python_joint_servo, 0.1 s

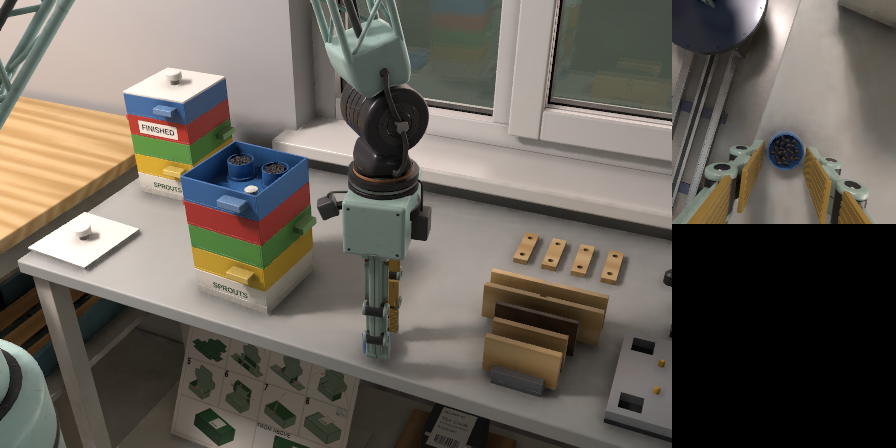R joints 42 34 130 0 16 37, 454 -380 40, 0 0 -100, 98 19 0, 50. Torso joints 37. Base. Camera -321 -714 739, 76 39 -52, 44 -90 -3
arm.servo_j([0.732, 0.591, 2.276, 0.004, 0.275, 0.648])
arm.gripper.move(0.050)
torso.move(0.037)
base.move(0.000, 0.000, 0.000)

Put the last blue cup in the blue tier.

arm.servo_j([0.731, 0.592, 2.276, 0.005, 0.274, 0.648])
arm.gripper.move(0.037)
